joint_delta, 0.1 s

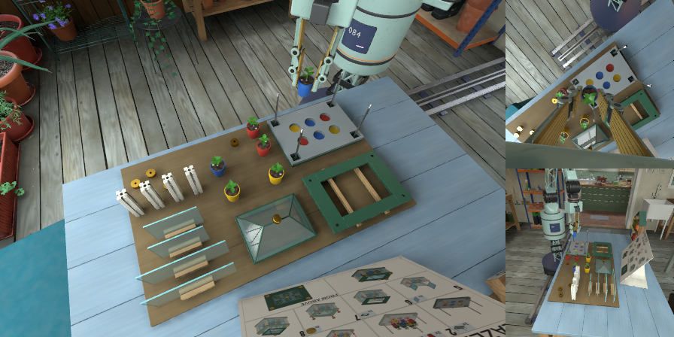R joints -9 29 115 -2 34 -9, 696 98 226, 2 -1 -100, -33 94 -2, 40. Torso joints 167. Base. Camera 1188 348 680, -38 -34 -86, -66 75 -1

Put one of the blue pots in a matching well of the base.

R480516542513454509498 B500500500
